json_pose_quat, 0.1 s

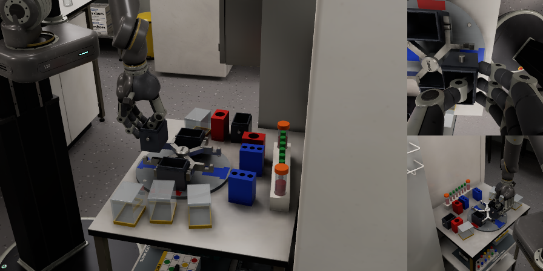R 419 79 977, -7 13 -99, -90 -44 0, 0, tips 0 -13 176, 30 11 178, 0 11 178, -30 10 178. Base. Camera 1343 -735 1637, -57 65 -50, 76 65 -2
{"arm": {"position": [0.419, 0.079, 0.977], "rotation": [0.036, -0.846, 0.529, 0.062], "gripper": 0.000, "thumb": [0.000, -0.013, 0.176], "index": [0.030, 0.011, 0.178], "middle": [0.000, 0.011, 0.178], "ring": [-0.030, 0.010, 0.178]}, "base": [0.000, 0.000, 0.000]}

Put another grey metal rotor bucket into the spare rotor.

{"arm": {"position": [0.417, 0.078, 0.974], "rotation": [0.034, -0.846, 0.529, 0.061], "thumb": [0.000, 0.011, 0.163], "index": [0.030, 0.000, 0.173], "middle": [0.000, -0.003, 0.172], "ring": [-0.030, -0.002, 0.172]}}
